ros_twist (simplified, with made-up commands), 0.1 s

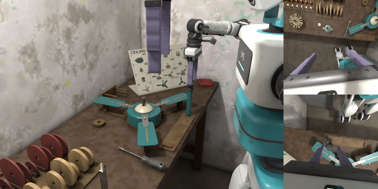R 297 -367 211, 0 0 -100, 26 97 0, 54. L 362 252 493, 0 0 -100, 0 -100 0, 128. Base. Camera 289 736 626, 21 -89 -41, -97 -22 -3

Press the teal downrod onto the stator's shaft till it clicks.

right_twist: {linear: {x: 0.013, y: -0.016, z: -0.042}, angular: {x: 0.00, y: 0.00, z: 0.00}}
right_gripper: {position: 0.054}
left_twist: {linear: {x: 0.000, y: 0.000, z: 0.000}, angular: {x: 0.00, y: 0.00, z: 0.00}}
left_gripper: {position: 0.128}
cmd_vel: {linear: {x: 0.000, y: 0.000}, angular: {z: 0.00}}
